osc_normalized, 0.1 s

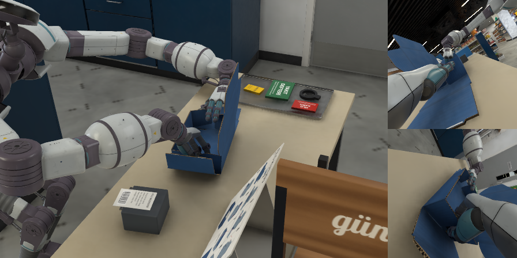R 826 -85 33, 48 -10 -87, 6 100 -7, 0, tips 22 49 152, 29 67 154, 5 64 155. L 815 210 -21, 1 -56 -83, -4 83 -56, 37, tips 74 -127 92, 37 -178 118, 8 -192 122. Base. Camera 1119 -1366 1084, -20 80 -57, 98 21 -4

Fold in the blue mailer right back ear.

[0.000, 0.000, 0.000, 0.000, 0.000, 0.000, 1.00, -0.002, -0.081, 0.025, -0.001, 0.057, 0.018, -0.006, 0.013, 0.007, 0.000, 0.000, 0.000, 0.000, 0.000, 0.000, 0.63, 0.000, 0.000, 0.000, 0.003, 0.007, 0.008, -0.003, 0.005, 0.006, 0.000, 0.000, 0.000]
